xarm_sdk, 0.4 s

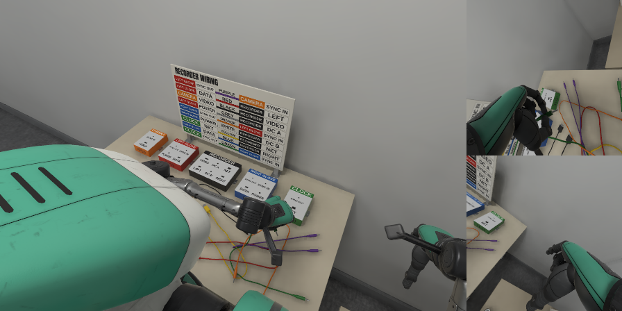R 395 -416 342, 0 0 -100, 100 0 0, 72, tips 15 -12 123, 15 105 124, 6 44 75, -10 40 66, -22 39 59. L 387 -105 228, 18 25 -95, -83 56 -1, 0, tips 18 -35 106, 21 -54 109, 7 -45 63, -10 -43 56, -22 -42 51. Base. Camera -21 -220 917, 61 37 -70, 51 -86 -1
right.set_servo_cartesian([395.2, -416.2, 341.6, -180.0, -0.1, 90.0])
right.set_gripper_position(636)
right.move_thumb(15.1, -12.3, 123.0)
right.move_index(15.1, 105.4, 123.7)
right.move_middle(6.2, 43.7, 74.7)
right.move_ring(-9.7, 39.9, 66.2)
right.move_little(-21.6, 38.9, 59.4)
left.set_servo_cartesian([387.3, -104.5, 227.7, -179.3, 18.1, -123.6])
left.set_gripper_position(0)
left.move_thumb(18.3, -35.5, 106.5)
left.move_index(21.4, -54.1, 108.6)
left.move_middle(6.6, -44.6, 63.3)
left.move_ring(-10.1, -42.7, 56.0)
left.move_little(-22.0, -41.7, 51.1)
base.move(0.0, 0.0, 0.0)

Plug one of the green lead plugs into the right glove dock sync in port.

right.set_servo_cartesian([395.0, -416.1, 341.8, -180.0, 0.0, 90.0])
right.set_gripper_position(634)
right.move_thumb(14.9, -11.9, 123.1)
right.move_index(15.0, 105.7, 124.2)
right.move_middle(6.1, 43.9, 73.9)
right.move_ring(-9.7, 40.6, 66.0)
right.move_little(-21.7, 38.3, 59.9)
left.set_servo_cartesian([391.9, -58.1, 319.0, -180.2, 43.9, -141.0])
left.set_gripper_position(2)
left.move_thumb(19.1, -45.9, 100.9)
left.move_index(20.7, -43.8, 101.8)
left.move_middle(6.6, -44.6, 63.7)
left.move_ring(-10.2, -42.9, 55.6)
left.move_little(-21.7, -41.7, 51.7)
base.move(0.1, -0.2, 0.0)
